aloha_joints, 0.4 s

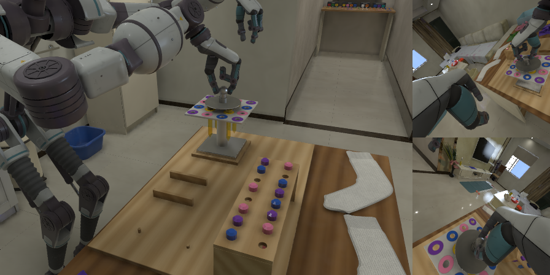R joints 109 18 -75 105 53 -84 58, 704 169 237, -2 1 -100, 91 42 -2, 11, tips 22 36 153, 25 79 155, 9 55 79. L joints 84 78 -32 105 90 -77 -2, 673 483 346, 1 0 -100, -91 42 -1, 17, tips 22 -32 153, 23 -85 155, 9 -54 93. Torso joints 411. Base. Camera 1095 -751 571, -39 80 -45, 90 44 -1
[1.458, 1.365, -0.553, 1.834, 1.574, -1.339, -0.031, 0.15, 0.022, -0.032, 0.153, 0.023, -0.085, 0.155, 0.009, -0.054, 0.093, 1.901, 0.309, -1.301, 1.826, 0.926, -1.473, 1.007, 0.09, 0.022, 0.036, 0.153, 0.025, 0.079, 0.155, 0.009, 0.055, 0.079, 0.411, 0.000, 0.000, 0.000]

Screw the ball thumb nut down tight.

[1.457, 1.368, -0.552, 1.835, 1.576, -1.338, -0.031, 0.14, 0.022, -0.032, 0.153, 0.023, -0.085, 0.155, 0.009, -0.054, 0.093, 1.904, 0.297, -1.304, 1.834, 0.894, -1.517, 1.083, 0.00, 0.034, 0.067, 0.142, 0.029, 0.047, 0.142, 0.009, 0.055, 0.080, 0.411, 0.000, 0.000, 0.000]
